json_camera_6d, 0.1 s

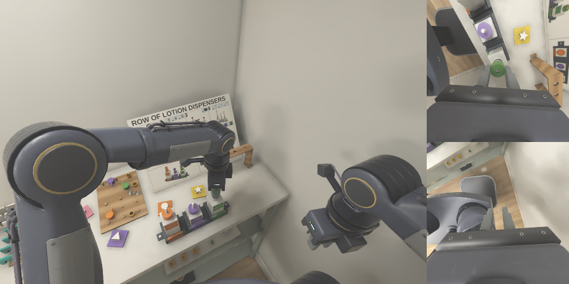R 231 219 431, 0 72 69, 99 -12 12, 20. L 9 151 637, 0 72 69, 1 -69 72, 32. Base. Camera 697, 0 -72 -69
{"right": {"position": [0.231, 0.219, 0.431], "rotation": [-0.169, -0.682, 0.712, 0.986, -0.118, 0.121], "gripper": 0.020}, "left": {"position": [0.009, 0.151, 0.637], "rotation": [-1.000, -0.011, 0.005, 0.011, -0.690, 0.723], "gripper": 0.032}, "base": [0.000, 0.000, 0.000]}

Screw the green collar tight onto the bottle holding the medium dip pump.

{"right": {"position": [0.231, 0.219, 0.431], "rotation": [-0.169, -0.682, 0.712, 0.986, -0.119, 0.120], "gripper": 0.020}, "left": {"position": [0.008, 0.159, 0.645], "rotation": [-1.000, -0.010, 0.005, 0.010, -0.691, 0.723], "gripper": 0.021}, "base": [0.000, 0.000, 0.000]}
